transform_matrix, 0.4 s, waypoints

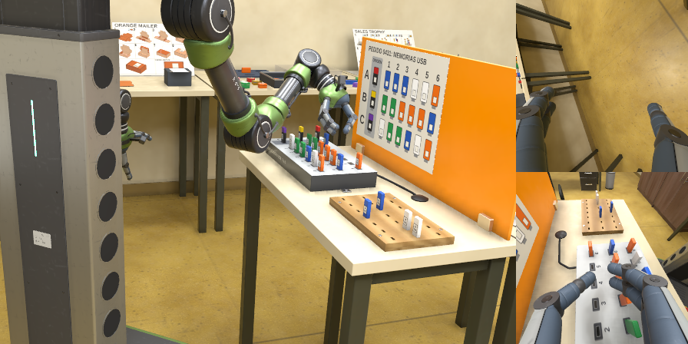R 503 -450 889, -67 -39 -63, -58 81 12, 17, tips 0 -18 145, 12 16 146, -12 17 146. L 510 221 700, 72 0 -69, -69 0 -72, 126, tips 0 75 145, 12 -74 147, -12 -74 147. Base. Camera -1029 -807 1263, 89 34 -31, 38 -93 5
right matrix: -0.460 -0.578 -0.674 0.503 -0.444 0.807 -0.390 -0.450 0.769 0.120 -0.627 0.889; gripper: 0.017; thumb: 0.000 -0.018 0.145; index: 0.012 0.016 0.146; middle: -0.012 0.017 0.146
left matrix: -0.001 -0.693 0.721 0.510 -1.000 -0.001 -0.002 0.221 0.002 -0.721 -0.693 0.700; gripper: 0.126; thumb: 0.000 0.075 0.145; index: 0.012 -0.074 0.147; middle: -0.012 -0.074 0.147
base: 0.000 0.000 0.000

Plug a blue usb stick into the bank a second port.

right matrix: -0.470 -0.560 -0.682 0.356 -0.424 0.821 -0.382 -0.544 0.774 0.109 -0.623 0.890; gripper: 0.018; middle: -0.012 0.016 0.146
left matrix: 0.000 -0.693 0.721 0.510 -1.000 -0.001 -0.001 0.221 0.001 -0.721 -0.693 0.700
